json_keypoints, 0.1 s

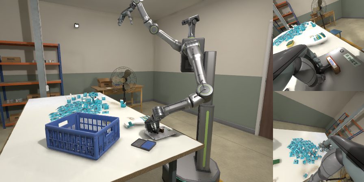R 709 29 1734, 0 0 -100, 100 0 0, 114, tips 18 -13 147, 25 124 148, 5 125 149, -15 125 145, -33 123 122. L 325 472 799, -12 -26 -96, -70 70 -10, 22, tips 19 -29 149, 25 -70 149, 5 -67 150, -15 -64 144, -32 -66 130. Camera 175 1616 1310, 25 -95 -17, -97 -25 0
{"right": {"points": [708.9, 29.7, 1854.1, 641.5, 29.5, 1734.2, 775.7, 29.4, 1733.9], "thumb": [17.7, -12.7, 147.0], "index": [25.1, 124.1, 148.4], "middle": [4.7, 124.6, 149.1], "ring": [-14.9, 125.1, 144.7], "little": [-33.4, 123.0, 122.4]}, "left": {"points": [339.4, 503.0, 914.0, 310.0, 486.7, 796.9, 339.4, 457.1, 801.2], "thumb": [19.2, -28.8, 148.5], "index": [25.3, -69.8, 149.4], "middle": [4.8, -67.4, 149.7], "ring": [-14.6, -64.1, 144.4], "little": [-32.4, -65.5, 130.1]}}

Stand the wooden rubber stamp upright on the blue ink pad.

{"right": {"points": [709.3, 30.5, 1853.9, 642.1, 30.4, 1733.9, 776.3, 30.4, 1733.8]}, "left": {"points": [336.2, 503.2, 918.9, 313.4, 481.3, 802.4, 332.1, 463.1, 805.1], "thumb": [19.2, -50.9, 142.8], "index": [24.1, -59.5, 146.1], "middle": [4.8, -60.4, 145.7], "ring": [-14.7, -64.5, 144.8], "little": [-32.4, -65.3, 130.1]}}
